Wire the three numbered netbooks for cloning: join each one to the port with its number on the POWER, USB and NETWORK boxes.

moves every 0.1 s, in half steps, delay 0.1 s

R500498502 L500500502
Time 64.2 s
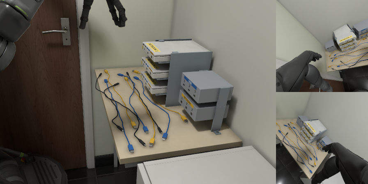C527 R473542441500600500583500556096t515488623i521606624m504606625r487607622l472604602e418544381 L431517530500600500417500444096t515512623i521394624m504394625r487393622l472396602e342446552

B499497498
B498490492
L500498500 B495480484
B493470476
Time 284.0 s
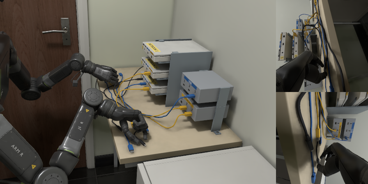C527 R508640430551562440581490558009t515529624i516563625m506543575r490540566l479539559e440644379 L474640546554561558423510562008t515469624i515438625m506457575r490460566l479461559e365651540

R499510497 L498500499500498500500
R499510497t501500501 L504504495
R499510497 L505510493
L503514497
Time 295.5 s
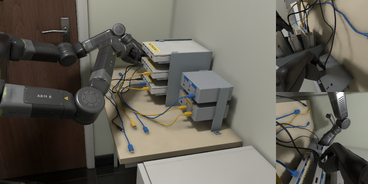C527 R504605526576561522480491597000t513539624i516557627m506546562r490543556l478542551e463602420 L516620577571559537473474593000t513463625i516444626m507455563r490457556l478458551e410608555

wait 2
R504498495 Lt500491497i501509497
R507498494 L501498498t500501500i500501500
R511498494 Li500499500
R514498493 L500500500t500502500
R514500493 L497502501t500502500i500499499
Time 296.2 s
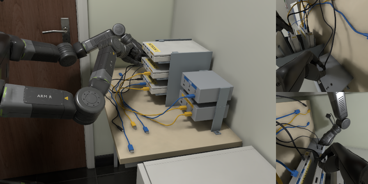C527 R504604526576561522479491597000t513539624i516557627m506546562r490543556l478542551e463602420 L516620577572559537473474593000t513464625i516443627m507455563r490457556l478458551e410608555

Rt502516495 Lt500502499i499494500
R511500494 Lt501505499i498487499m500501504r500502503l501502502
R509500495 Lt502505499i498486498m500502507r500501503l501502503
R506500496 Lt502503500i499492498m500501508r500502506l501502506
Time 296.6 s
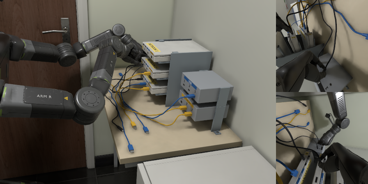C527 R504604526576561522479491597000t513538624i516557626m506545562r490543556l478542551e463602420 L516620577572559537473474593007t513468624i515438627m507456565r490458558l478460552e410608556

R503500497 Lt501499500i500501499
R503500497 Lt501498500i501505500m500499504
Lm500500502r500500502l500500502
Li500503500m500500502r500500502l500500502
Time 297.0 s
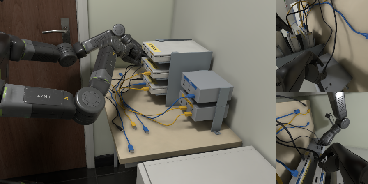C527 R504604526576561522479491597000t512538624i516557626m506545562r490543556l478542551e463602420 L516620577572559537473474593008t515469624i515436625m507457572r490459563l479461557e410608556

Lm499500502r500500502
Lr500500502
hold
Lr500501501
Rt501508497i501492497 L498498499
R503500497t500501500i500499500 L498500499
R501500498t500499500i500501500
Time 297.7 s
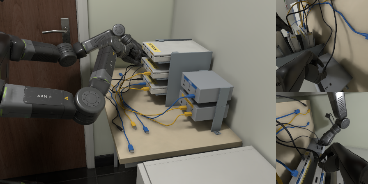C527 R504604526576561522480491597000t512538624i516557626m506545562r490543556l478542551e463602420 L516620577572559537473474593007t515469624i515438626m506457574r490460566l478461559e410608556

R499500497t500499500i500502500 L500500500
R494502500t500498500i500502500 Lt500496500i501505500
R491500501t500497500i499503500 L498496499
R491500501t502494499i499505499m500499504r500500503l501498502 Li501506500
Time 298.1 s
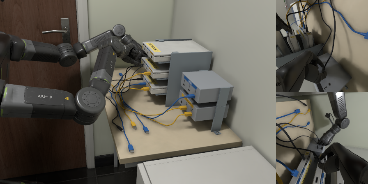C527 R504605526577561521480491598002t512535625i516559627m506545562r490543556l478542551e463602420 L516621578572559537473474593004t515467624i516440626m506457574r490460566l478461559e410608556

Rt503495499i499503499m500500505r500499504l500499503 L497494497t500497500i500506500
Rt503497500m500499504r500498507l501498506 Lt500499500i500501499
Rt502500500m500499506l500500504 L500494494t501495499i501506498m500500499
Rm500500504r500500503l500500502 Lt501489496i502511495m501500497r500500497l501499498
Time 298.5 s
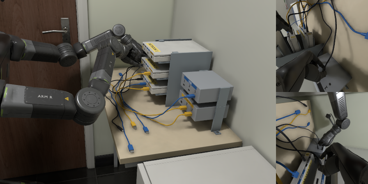C527 R503605526577561521480491598009t514530624i515563626m506545567r490541561l479540555e463603420 L516621578572559537473474593001t515466624i516443626m506457574r490460566l478461559e410608556

Ri500499500m500501504r500500502l500500502 Lt502484495i503516494
Rm500500502r500500502 Lt501485495m500500497r500500497l501500497
Rm500500502 Lm500500497r500500497l500500498
Rr500500502l500500501 Lm500500497l500500498
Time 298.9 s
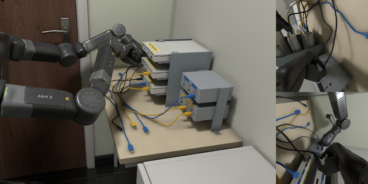C527 R503605526577561521480491598007t515531624i515562626m506544572r490541565l478540558e463603420 L516620577572559537473474593000t515464624i517444625m506456570r490460562l479460556e410608556

Rm500500502r500499501 Lm500500497r500500497l500500498
hold
Rl501499501 Lm500500497r500499497l500499498
Rm500499501 L498496495
Lm500500497r500499498l500499498
hold
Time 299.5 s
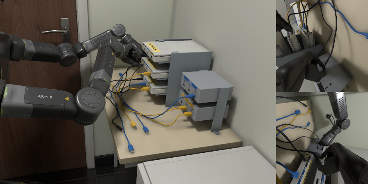C527 R503605526577561521480491598007t515531624i515562626m506544574r490540566l479539559e463603420 L516620577572559537473474593000t515464624i517444625m506456566r490459558l478459553e410608556

Lt502485495m500499498r500499498l500499498
hold
hold
R498498495 Lt502484494i502516494m500499499r499498499
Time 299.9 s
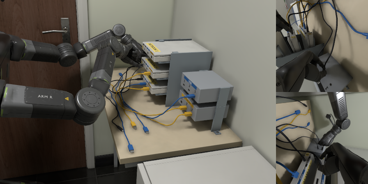C527 R503605526577561521480491598007t515531624i515562626m506543575r490540566l479539559e463603420 L516620577572559537473474593000t516464624i517444625m506455564r490458556l478458551e410608556

R499498493 L500494496
L502494496
R500500494t500502500i500496500 L503494497
R500500496t500504500i501494500 L505494498
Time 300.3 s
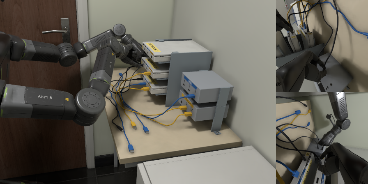C527 R503605526577561521480491598006t515531624i515561626m506543575r490540566l479539559e463603419 L516620577571559537473474593000t517464624i519444626m506455563r490457556l478458551e411607555

Ri501494500 L505496498
R498496499t500504501i501494500 L505496498
Rt500499500i500497499
R500496500t501506498i501492497m500500499r500500499l500500499 L504496500i500517493
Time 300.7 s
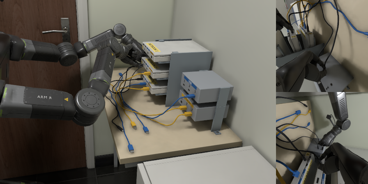C527 R503605526577561521480491598002t515533625i516557626m506543574r490540566l479539559e463603420 L517620577571559537473474593000t518463624i519444626m506455563r490457556l478458551e411607555

R502494501t501513495i502486494m500500497r500500497l500500497 L504496500
Rt502518493i503483493
Ri503485494m500500497r500500497
Rt501514495i502486495m500500497r500500497l501501498
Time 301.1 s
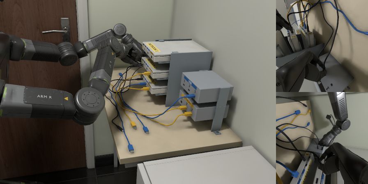C527 R503605526577561521480491598000t515535624i516555625m506543572r490540563l479539557e463602420 L517620577571560537473474593000t518463624i517444626m506455563r490457556l478458551e411607555

Rt500509498i501491497m500500497r500500497l501501498 L504496500
Rt500507499i501493498m500500497r500500497l501501498
R501498498t501511497i502488496m500500497r500500497l500500498 L504496502t499483493i503520491
R502498501t501514495i502486494m500500497l500500498e504488502 L505496504t499482493
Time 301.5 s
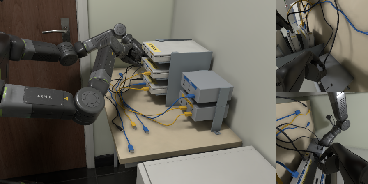C527 R503605526577561521480491598000t515535624i516556626m506544568r491540560l479540554e463602420 L517620577571559537473474593000t518463624i518444626m506455563r490457556l478458551e412607555

R506498502t502516494i503484493m500500497r500501498l500500498e506482500 L507496505i502521491
R510498502t501518493i503482492m500500497l500501498e507480499 L507498503
R513500499t501521492i503481492r499501499e505484498 L509496499
R519500497m500501498r499501499 L513494501
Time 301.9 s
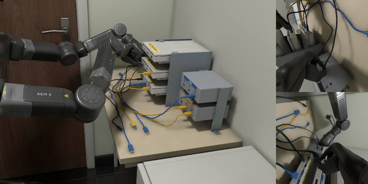C527 R503605527577561522480491597000t517535624i517555625m506544564r490541558l479541552e464599420 L517620578571560537473474593000t516463624i517444626m506455563r490457556l478458551e412606555

R521502496t500519493i503481492l500501499 L514494502
R516504498i497481491m500501499r500501499 L516496504
hold
R516502498
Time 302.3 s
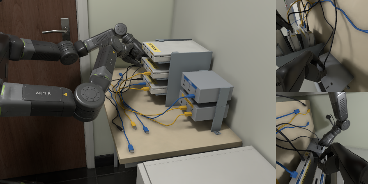C527 R504605527576561522479491597000t515536623i516555625m506545563r490542557l478542551e464599420 L518620578571560537473474593000t517464624i517444626m506455563r490457556l478458551e413605554

Rt503518493r500502499
hold
hold
R518500492t502520493i504480491 L504496502t500491497i502510496
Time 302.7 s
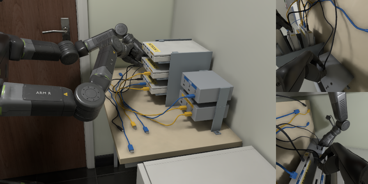C527 R504605527576561522479491597000t516536623i516555625m506545563r490543556l478542551e464599420 L518620578571560537473474593000t517464624i517444626m506455563r490457556l478458551e413605554

R518498492 L500494500t499500500i500501500
R521498491 L497494501t500501500i500499500
Rt502521492 L496496498t500502500i499499500
R516500492 L496496498t500502500i500499500
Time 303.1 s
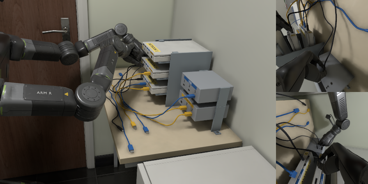C527 R505604527576561522479491597000t516535624i516554625m506545563r490543556l478542551e465598419 L518620578572559537473474593003t517465624i517441626m506455563r490457556l478458551e413606555

R518500492 L496496498t500503500i500498500
R520500493 Lt499504500i499494499m500502503r500502504l501502502
Lt499503500m500501504r500501504l500501503
R520502493 Lm500501507r500502507l501502506
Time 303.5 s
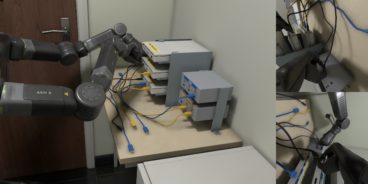C527 R505604527576561522479491597000t517535624i516554625m506545563r490543556l478542551e465598420 L517620578572559537473474593008t516469624i516437625m506456565r490458559l478460553e412606555

Lt499501500i499499500m500500504l500500504
R518502492t500520492 Lr500500504l500500502
Lm500500502r500500502l500500502
Li500501500r500500502
Lm500500502
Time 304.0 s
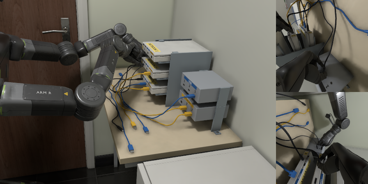C527 R505604527576561522479491597000t517536624i516555625m506545563r490543556l478542551e465598420 L517620578572559537473474593009t516470624i515436625m507456571r490459565l478460558e412606555

Lm500500502r500500502l501500501
Lm500500502
Lm500500502l501500501
L503498499m500500502r500501500l500501501
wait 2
Rt499520492
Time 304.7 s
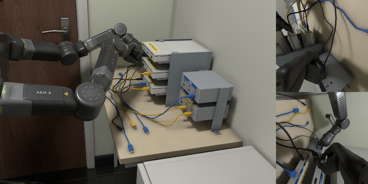C527 R505604527576561522479491597000t517536624i516555625m506545563r490543556l478542551e465598420 L518620578572559537473474593009t516470624i515436625m507457574r490460566l478461559e413606555

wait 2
R509498495t499510497i502489496
R501494498t501500500i500499500 L499498497
R499494497t500499500i500501500 L489490495
R497494497t500499500i500502500 L474478494500498500500
Rt500498500i500502500 L450468495499492497500
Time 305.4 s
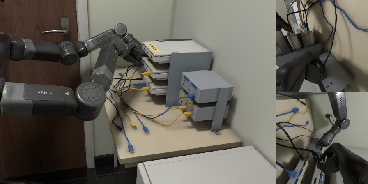C527 R506604527576561521480491598002t517534624i516556626m506545563r490543556l478542551e465598420 L517619578572559537473474593009t516470624i515436625m507457574r490460566l478461560e411607556

R493496495t500497500i500502500 L430464497500482496500
R487490490t499496500i499507499m500498503r500498504l500499503 L424474501498468495500
R479482478500502500500i499506499m500497505r500499503 L430486502497458492500t500502500i500498500
R471474449500508500500t498499500i499505500m500500505r500498507l501498506 L442498500496452490500
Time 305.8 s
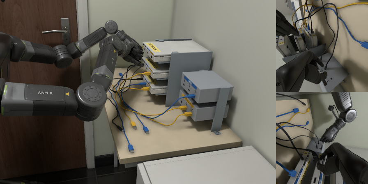C527 R504603526577561521480491598006t517531624i516561625m507544565r490542558l478541552e465598418 L504614578566558548458476587009t516470624i515436625m507457574r490460566l478461559e397616562

R466472419500518500500m500500504r500500504l500499504 L449502498496450490500
R469478401500532500500r500500504l500500503 L455506499494450489500
R474486399499544502500t500498500i500502500m500500502r500500502l500500502 L456508502494450489500
R481498408499552502500m500500502r500500502 L460512503496450490500
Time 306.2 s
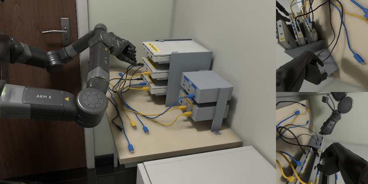C527 R498598510579560509495491599009t515530624i515564625m507543569r490542563l478540557e467600409 L493615579551555566429484569012t515472624i515434625m507456574r490460566l478461559e388624562

R487506415499554502500i500501500m500500502 L462514504496448490500e490538477
R491518423499556502500m500500502r500499501l500500501 L462514502496448490500e497538471
R495526427499556502500m500500502r500499501 L462514502495448491500e502536468
R499534433497556501500m500500502 L462514504495450491500
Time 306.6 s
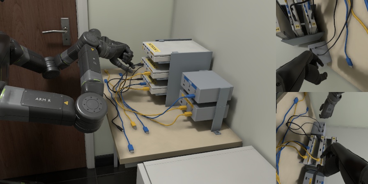C527 R496600492576562481531491594011t515528624i515566625m507543571r490541565l478540558e467602409 L484618581529555578409491540012t515472624i515434625m507456574r490460566l478461559e386631557

R506542438497556501500m500500502r500500501 L464514505496450490500
R508548438497558501500r500500501l501499501 L461514506496448490500
R509550441497556501500m499501501 L462514504496450490500
R508544449498546499500e495510507 L466512503497458492500
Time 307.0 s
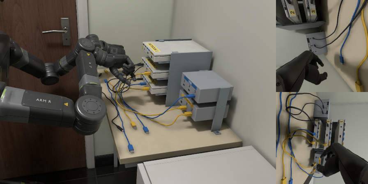C527 R497609479563562453565492576011t515528624i515566625m507543573r490540566l479539559e465606411 L476622583504557582400499506012t515472624i515434625m507456574r490460566l478461559e387636551

R504536465500534500500e518440492 L471510503498466495500
R506532464500530500500e530392484 L474508505498470495500
R511536453499534502500e524390488 L470510505498468495500
R513554441499542502500e511418494 L461518506498462495500
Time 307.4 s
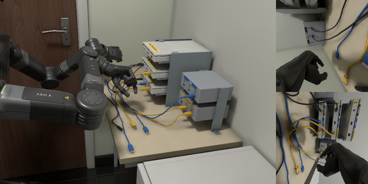C527 R498617470549561438582492557011t515528624i515566625m506543574r490540566l479539560e469591409 L469624584488559580402504482012t515472624i515434625m507456574r490460566l478461559e389639548

R512562440501540503500e504446500 L456526506498462495500
R510564448502530501500e502482496 L456536506498470495500
R506556464502518501500 L466536503500482496500
R502538479 L480526501
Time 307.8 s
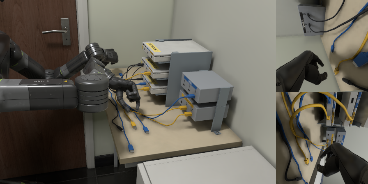C527 R500630459533561428593493536011t515528624i515566625m506543574r490540566l479539560e470585408 L461631585472561574409507460012t515472624i515434625m507456574r490460566l478461559e386643545

R499520491 L491516501500498500500
R499508497 L498506499
hold
hold
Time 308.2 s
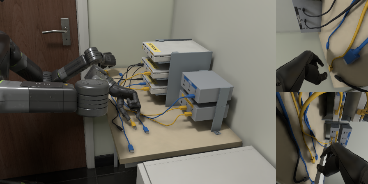C527 R500634458531562428594493534011t515528624i515566625m506543574r490540566l479539560e469587407 L459634586471561573410507458012t515472624i515434625m507456574r490460566l478461559e384644544

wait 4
L496496498
hold
hold
hold
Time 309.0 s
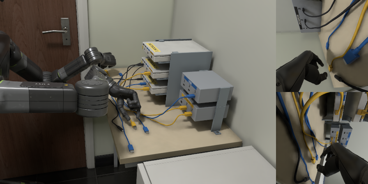C527 R500634458531562428594493535011t515528624i515566625m506543574r490540566l479539560e469587407 L459634586471561573410507458012t515472624i515434625m507456574r490460566l478461559e384644544

R499504497 L500502500
R499510497 L500510500
R499520497 L498520499500498500500
R499526497 L498526499500496500500
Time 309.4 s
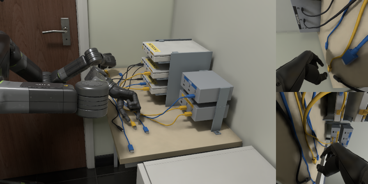C527 R500636458531562428594493535011t515528624i515566625m506543574r490540566l479539560e469589408 L459636586471562573410507458012t515472624i515434625m507456574r490460566l478461559e383644544

R499528497 L500526500
R499524497 L500522500
R500516500 L499516497
R500508500 L499508497
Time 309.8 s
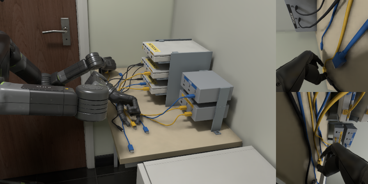C527 R500641458531562428594493535011t514528624i515566625m506543574r490540566l479539560e469592408 L459641586470561573410507456011t513471624i515434625m507456574r490460566l478461559e382646543

R499506497t502499501 Lt502501501
hold
Rt504499501 Lt504502501
Rt503504501i500495500 Lt503496501i500505500
hold
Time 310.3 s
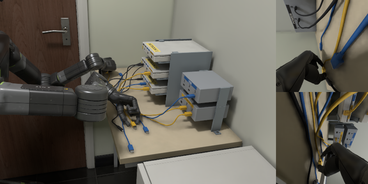C527 R500641458531562428594493535011t512529624i515566626m506543574r490540566l479539560e469592408 L459641586470561573410507456011t512471624i515435625m507456574r490460566l478461559e382646542

Rt503505500i500494500 Lt503495500i500505500
Rt504507500i501493500 Lt504493500i501506500
Rt504507500i501493500 L498504499i501506500
Rt503506500i501491499 Lt503494500i501507500
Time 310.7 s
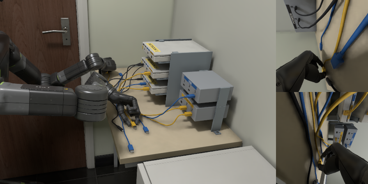C527 R500641458532562428593492535004t512534625i515562627m506544574r490540566l479539560e469592408 L459641586470561573410508456004t512467625i515439626m507456574r490460566l478461559e382646542

Rt503502500i501491499 Lt503497499i501505499
Rt503506498i501491497r500500499l500500499 Lt503493498i501509497m500500499r500499499l501500499
Rt503510497i502487496m501500497r500500497l500500497 Lt504490497i502511496m500500497r500500497l501499497
Rl501500497
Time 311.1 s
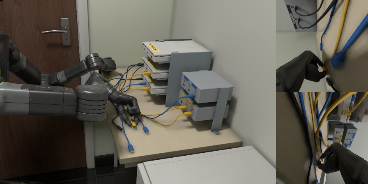C527 R500641458532562428593492535002t512535625i515560627m506544573r490540565l479539559e469592408 L459641586470561573410508457003t512465624i515440626m507456573r490460565l479461558e382646542

R498500495t503511497i502487496m500500497r500500497 L496500498i502512496m500500497r500500497
R498496495m500500497r500500497l501501497 L496496498t503491498m500500497r500500497l501500498
R500488496 L496488498
R500480496i502487496m500500497r500500497 L496480498m500500497r500500497l500500498
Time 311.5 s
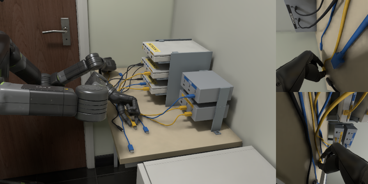C527 R500641458532562428593493535002t513535625i515560627m506544569r491540561l479540555e469592408 L459641586470562573410507456002t513466625i516441626m507456569r490460561l479460555e382646543

R499476497t502508498i502490497m500500497r500500497l500500498 L499474497t502491498i501509498m500500497r500500497l500500498
R497480497t501507498i501491497m500500497r499501498l499501499 L499478497t501493498i501506498m500500497r500499498l500499498
R499486497m500500499 L499484497m500500499l500499499
R499490497i501492498r499501501 Lr500498500l500499501
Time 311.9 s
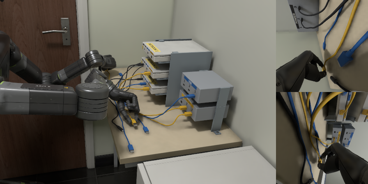C527 R500637458531562428594493535003t513534625i516559626m506544567r490541559l478541553e469590407 L459637586470562573410507456003t513466625i516441626m507456566r490459559l479460553e384645543

Rm500500501l501500501e500492504 L498494499m500500501r500499501l500500501
hold
hold
hold
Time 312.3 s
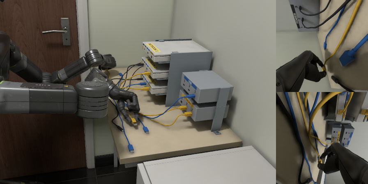C527 R500637458531562428594493535003t513534625i516559627m506544567r490541560l479541554e469589408 L459637586470562573410507456003t513466625i516441626m507456567r490459560l478459554e384645543

R501492498t502512497i502488497 L499484491t501490497i502510497
R500484500t502513496i502487496m500500498r500501498l500500499 L499470482500502500500t501489497i502511497m500500498r500499498l500500499
R502474501500494500500m500500497r500501497l500500498 L499454454500514500500i502512497m500500497l500499498
R504470502500488500500 L500444426500526500500t501489497r500499497
R506472502500482500500t502513496m500501497r500501498l500501498 L501440403500536500500m500499498l500499498
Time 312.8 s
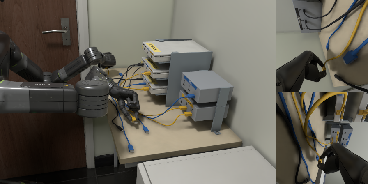C527 R501634458533562429593493537002t513534625i516559627m507544565r490542558l478541553e470586406 L459631581474562574408507462002t513466625i516441626m507456565r490458558l478459553e386644543

R507476503500478500500 L500444394500542500500
R511480505502476501500 L499452396500546500500t503486496i501513495m500499499r499499499
R511484505502476501500 L500456400500548500500t504484495i502515494
R511486505500476500500 L500458405499548502500t504482494i502517493
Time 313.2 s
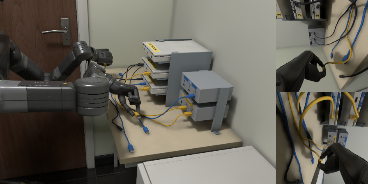C527 R503629459543562435586493550003t513534625i516559627m507545563r490543557l478542552e471583401 L460620561497561579401508490003t512466625i516442626m507455563r490457556l478458551e387645541

R511488505500476500500 L501458408499550502500t504480493i503518493e518492499
R511490505502476501500 L502458410497552501500t504478492i503520492e520490499
R511490505502478501500 L503458413498552499500t504477492i504521492e525488497
R509490504500478500500 L506458416498550499500
